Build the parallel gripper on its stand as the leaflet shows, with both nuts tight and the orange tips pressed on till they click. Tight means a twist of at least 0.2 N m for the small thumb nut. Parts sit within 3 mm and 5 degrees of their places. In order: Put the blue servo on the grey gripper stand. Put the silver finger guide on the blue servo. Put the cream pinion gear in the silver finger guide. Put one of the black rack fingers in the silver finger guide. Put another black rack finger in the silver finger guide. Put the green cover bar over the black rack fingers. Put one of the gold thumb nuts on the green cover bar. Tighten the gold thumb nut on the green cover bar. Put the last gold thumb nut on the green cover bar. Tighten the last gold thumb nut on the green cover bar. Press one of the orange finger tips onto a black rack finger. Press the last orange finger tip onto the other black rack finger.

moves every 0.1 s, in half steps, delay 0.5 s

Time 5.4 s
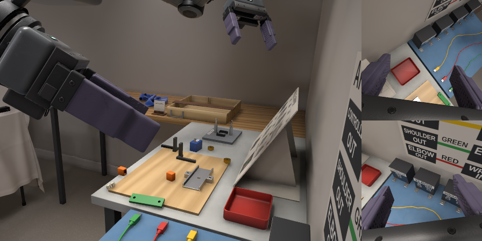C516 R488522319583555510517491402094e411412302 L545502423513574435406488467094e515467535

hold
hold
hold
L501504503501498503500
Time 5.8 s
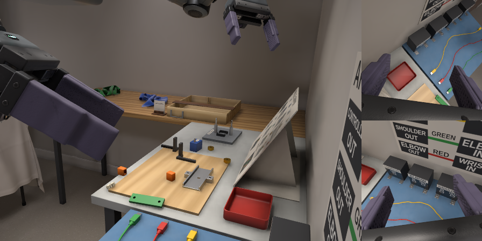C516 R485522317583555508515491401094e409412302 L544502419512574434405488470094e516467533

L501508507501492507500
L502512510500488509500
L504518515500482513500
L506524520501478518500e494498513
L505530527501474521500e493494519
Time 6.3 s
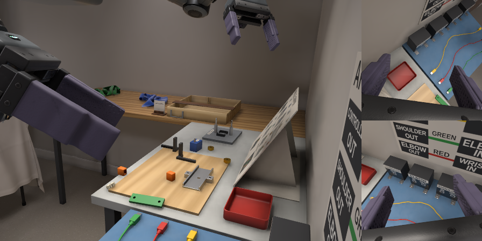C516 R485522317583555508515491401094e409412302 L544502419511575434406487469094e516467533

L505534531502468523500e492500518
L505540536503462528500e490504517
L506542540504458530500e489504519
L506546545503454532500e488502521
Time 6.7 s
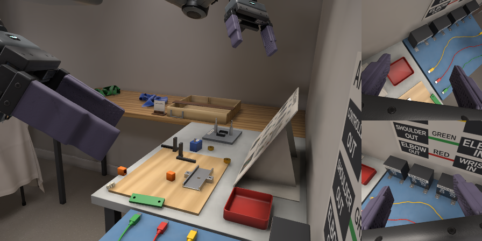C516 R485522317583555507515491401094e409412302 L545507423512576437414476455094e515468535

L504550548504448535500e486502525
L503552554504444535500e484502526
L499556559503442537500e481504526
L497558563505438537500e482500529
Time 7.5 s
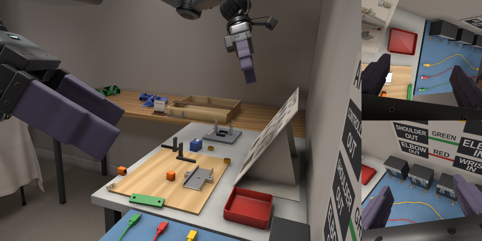C516 R485522317583555508515491401094e409412302 L547528444513586450485452414094e509469545

L486558577505426533500e478496529
L483554578505424531500e476498528
L478552580506424529500e476494528
L475550581507426528500e477494527
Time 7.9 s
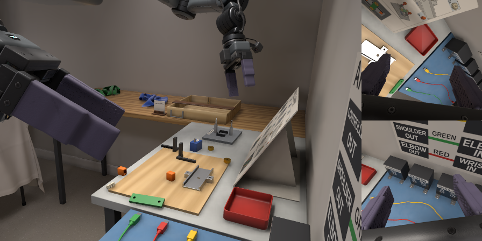C516 R485522317583555508515491401094e409412302 L545541460513591461544459420094e504469552

L475546579508426526500e477494525
L473544578508426521500e475494526
L473540578509428519500e478490523
L470536574509432519500e479492521
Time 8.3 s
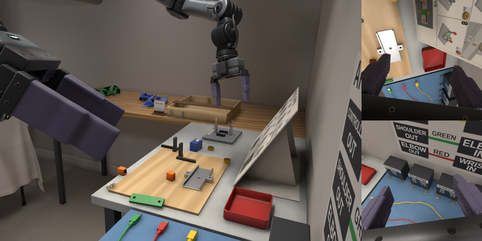C516 R485522317583555508515491401094e409412302 L541553477511595471588478458094e499468558

L472530569508436515500e480492519
L469530567509438513500e480492519
L470526563508442510500e481490518
L473522558508448510500
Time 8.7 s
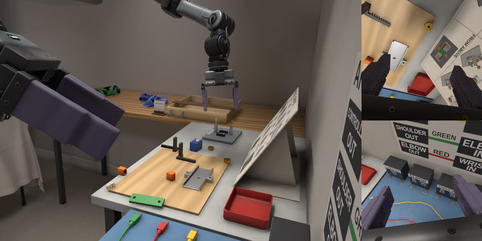C516 R485522317583555508515491401094e409412302 L535562494507598482599495511094e494466564

L476518553507454508500
L476516546506458505500
L477514540506464505500
L483510532506470505500
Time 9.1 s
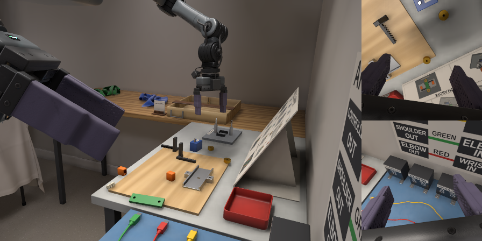C516 R485522317583555508515491401094e409412302 L529568507505599490587501550094e489464568

L486508526505476503500e496492505
L488506521504482502500
L493504515502488501500
L497502507502494501500
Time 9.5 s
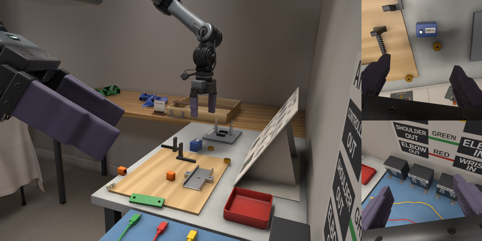C516 R485522317583555508515491401094e409412302 L524571518501600497566502575094e485463571

hold
L500500500500500500500
hold
hold
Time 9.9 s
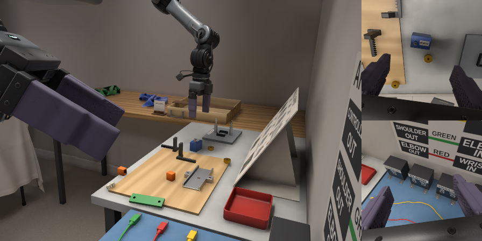C516 R485522317583555508515491401094e409412302 L521573523500600500553500585094e484462572

L498520499
L498544499500500500478
L499558497
L500562500
L500552500
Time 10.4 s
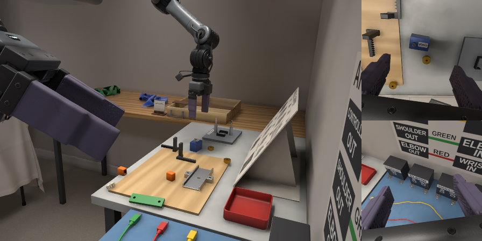C516 R485522317583555507515491401094e409412302 L521573523500600500553500585094e484462572

L500538500
L502518501
L500506500
hold
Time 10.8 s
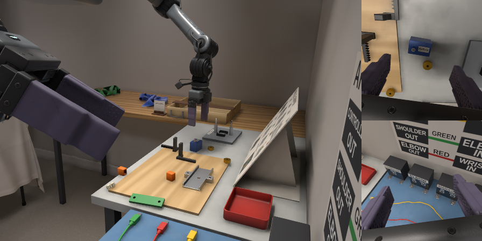C516 R485522317583555507515491401094e409412302 L521586523500600500553500585073e486468569

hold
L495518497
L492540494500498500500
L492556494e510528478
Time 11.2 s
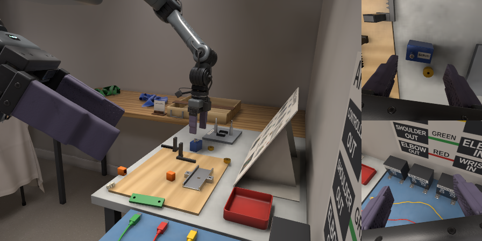C516 R485522317583555507515491401094e409412302 L521590523500600500553500585072e486471567

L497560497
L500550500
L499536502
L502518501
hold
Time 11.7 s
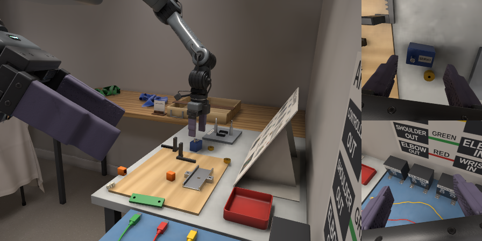C516 R485522317583555507515491401094e409412302 L520595522500600500552500585072e488475564

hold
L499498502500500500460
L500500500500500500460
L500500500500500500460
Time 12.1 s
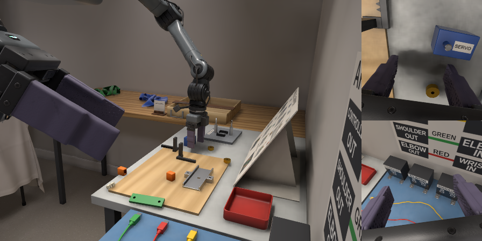C516 R485522317583555507515491401094e409412302 L520605522500600500552500585072e488480561

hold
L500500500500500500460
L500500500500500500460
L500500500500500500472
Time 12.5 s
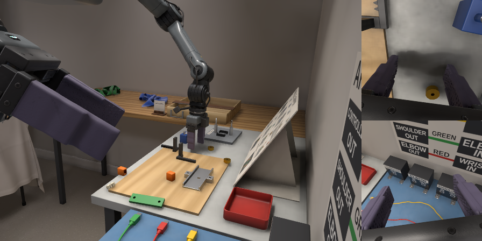C516 R485522317583555508515491401094e409412302 L520605522500600500552500585064e488480561

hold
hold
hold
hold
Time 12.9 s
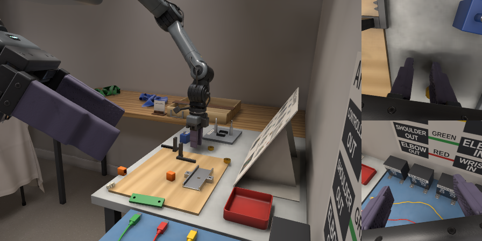C516 R485522317583555507515491401094e409412302 L520605522500600500552500585006e488480561

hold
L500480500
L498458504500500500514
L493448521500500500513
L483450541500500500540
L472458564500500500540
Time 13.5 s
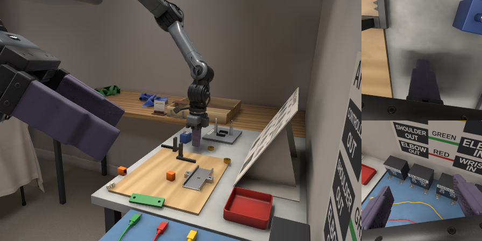C516 R485522317583555507515491401094e409412302 L520605522500600500552500585000e488480561

L467466575500502500540
L466474573500502500540
L472484560499500502540
L481502540499500502540
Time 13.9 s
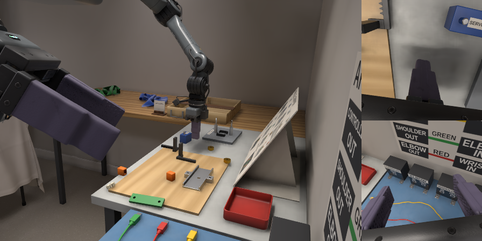C516 R485522317583555508515491401094e409412302 L518595526500600500552500585006e485472568

L493514521
L496512509
hold
hold
